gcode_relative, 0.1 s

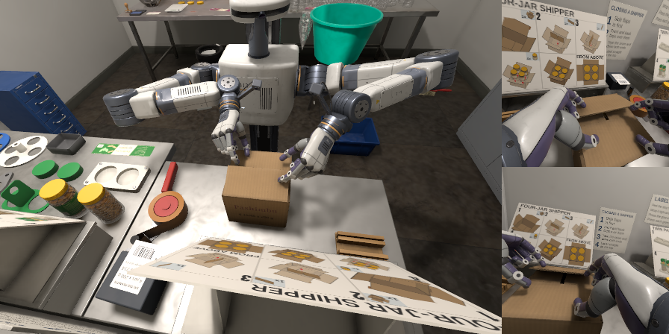R 468 6 175, 53 43 -73, 85 -27 46, 32, tips 15 15 121, 15 79 125, 6 43 74, -10 40 66, -22 39 60. L 501 123 179, 3 -71 -71, -100 -1 -3, 40, tips 15 -9 125, 15 -84 125, 6 -44 75, -10 -40 66, -22 -39 60. Base. Camera 883 122 635, -63 -14 -76, -16 99 -5

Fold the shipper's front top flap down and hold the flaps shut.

T1 G91 G1 X-1.7 Y-4.1 Z6.4 A0.0 B0.0 C0.0 S40.7
T1 M100 (thumb) -0.2 0.9 0.0
T2 G91 G1 X0.1 Y0.3 Z-3.9 A0.0 B0.0 C0.0 S38.4
